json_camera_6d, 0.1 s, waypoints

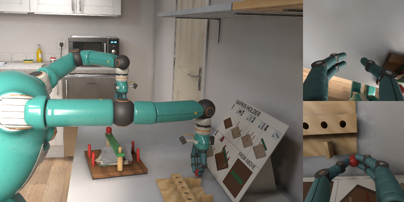R 175 257 1269, -7 97 23, -18 -24 95, 13, tips 0 -16 144, 12 12 146, -12 15 146. L -148 44 1680, -4 97 22, 44 21 -87, 34, tips 0 26 146, 12 -25 147, -12 -25 146. Base. Camera 559, 3 -98 -22
{"right": {"position": [0.175, 0.257, 1.269], "rotation": [-0.982, -0.022, -0.188, -0.177, -0.243, 0.954], "gripper": 0.013, "thumb": [0.000, -0.016, 0.144], "index": [0.012, 0.012, 0.146], "middle": [-0.012, 0.015, 0.146]}, "left": {"position": [-0.148, 0.044, 1.680], "rotation": [0.898, -0.064, 0.436, 0.439, 0.213, -0.873], "gripper": 0.034, "thumb": [0.000, 0.026, 0.146], "index": [0.012, -0.025, 0.147], "middle": [-0.012, -0.025, 0.146]}, "base": [0.000, 0.000, 0.000]}

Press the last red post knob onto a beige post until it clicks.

{"right": {"position": [0.162, 0.227, 1.262], "rotation": [-0.982, -0.022, -0.187, -0.176, -0.244, 0.954], "gripper": 0.000, "thumb": [0.000, 0.002, 0.136], "index": [0.012, -0.001, 0.140], "middle": [-0.012, -0.002, 0.139]}, "left": {"position": [-0.148, 0.044, 1.680], "rotation": [0.900, -0.070, 0.430, 0.434, 0.217, -0.874], "gripper": 0.035, "thumb": [0.000, 0.026, 0.145], "index": [0.012, -0.025, 0.147], "middle": [-0.012, -0.025, 0.146]}, "base": [0.000, 0.000, 0.000]}
